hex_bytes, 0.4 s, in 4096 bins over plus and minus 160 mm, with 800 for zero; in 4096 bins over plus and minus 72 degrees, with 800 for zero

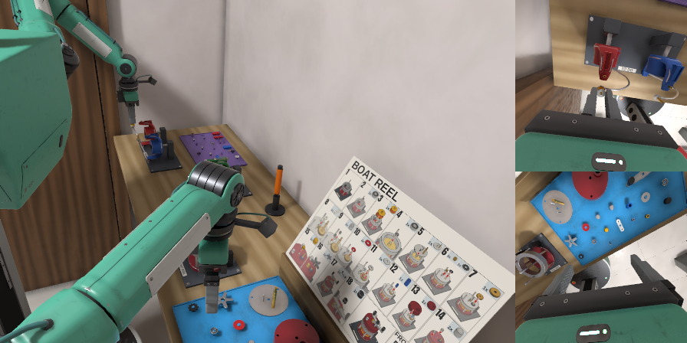R -42 538 506, 0 100 0, 6 0 -100, 110. L -443 604 1371, 0 100 0, 41 0 -91, 16. Base. Camera 1536, 4 50 86, 100 -8 0

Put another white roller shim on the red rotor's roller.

8008008008008008000008007FD8258057FF800FFF800800800
